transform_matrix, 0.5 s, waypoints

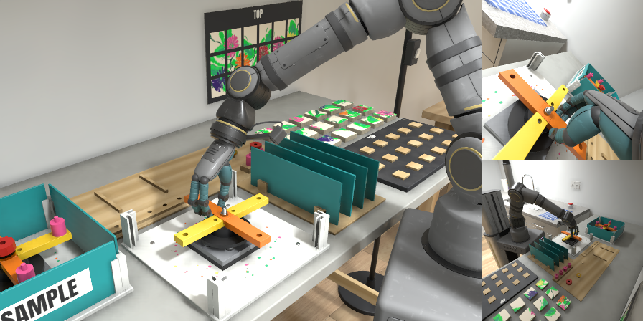R 470 123 61, -3 2 -100, 33 94 1, 19, tips 13 24 104, 20 55 105, 6 55 105. Base. Camera 133 714 478, 39 -81 -43, -90 -43 0
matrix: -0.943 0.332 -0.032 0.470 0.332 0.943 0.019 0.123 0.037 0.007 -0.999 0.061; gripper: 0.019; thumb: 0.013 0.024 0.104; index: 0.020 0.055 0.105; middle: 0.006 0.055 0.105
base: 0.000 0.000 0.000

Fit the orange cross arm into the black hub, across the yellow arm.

matrix: -0.943 0.332 -0.033 0.469 0.332 0.943 0.020 0.124 0.037 0.008 -0.999 0.061; gripper: 0.022; thumb: 0.013 0.022 0.105; index: 0.020 0.058 0.105; middle: 0.006 0.057 0.106
